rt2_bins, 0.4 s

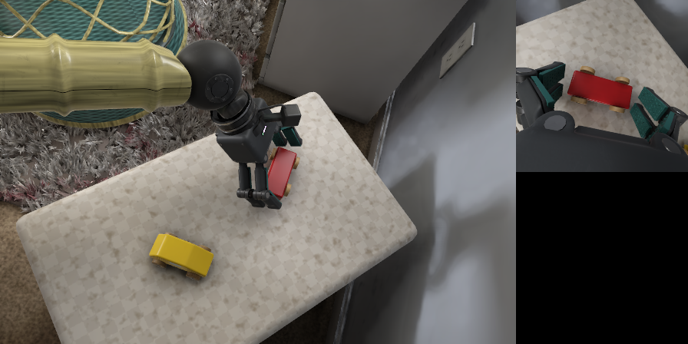R 739 173 473, 43 43 -80, 71 -71 0, 112. Camera 919 -65 1054, -30 32 -90, 44 89 17

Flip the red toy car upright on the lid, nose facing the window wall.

0 128 129 128 128 128 128 77
